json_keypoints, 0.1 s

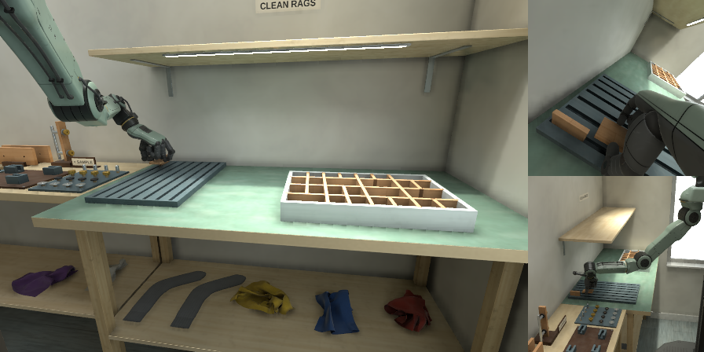R 716 161 45, 14 0 -99, 5 -100 1, 23, tips 22 27 129, 23 85 130, 8 53 78, -13 50 69. Base. Camera -255 -464 295, 94 19 -28, 19 -98 -2
{"arm": {"points": [699.7, 160.9, 163.6, 715.4, 182.5, 44.7, 717.4, 139.5, 44.9], "thumb": [22.4, 27.1, 128.6], "index": [22.8, 85.4, 130.3], "middle": [7.8, 53.0, 78.1], "ring": [-13.4, 50.4, 69.3]}, "base": [0.0, 0.0, 0.000]}

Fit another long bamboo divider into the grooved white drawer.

{"arm": {"points": [700.0, 158.0, 181.7, 716.1, 172.0, 62.8, 717.4, 144.1, 63.0], "thumb": [22.4, 30.2, 127.6], "index": [22.5, 81.8, 128.9], "middle": [7.8, 53.1, 78.0], "ring": [-13.4, 50.1, 69.7]}}
